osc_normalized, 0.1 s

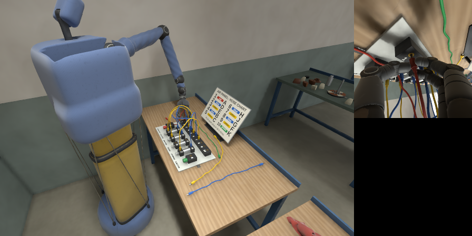R -219 -655 926, -44 40 -80, -86 -46 24, 4, tips 0 -16 159, 15 13 161, -15 9 159. Base. Camera -1072 355 1847, 56 -60 -57, -74 -67 -2

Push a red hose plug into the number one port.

[0.000, 0.000, 0.000, 0.000, 0.000, 0.000, 1.00, 0.000, 0.014, -0.010, 0.000, -0.012, -0.006, 0.000, -0.010, -0.007, 0.000, 0.000, 0.000]
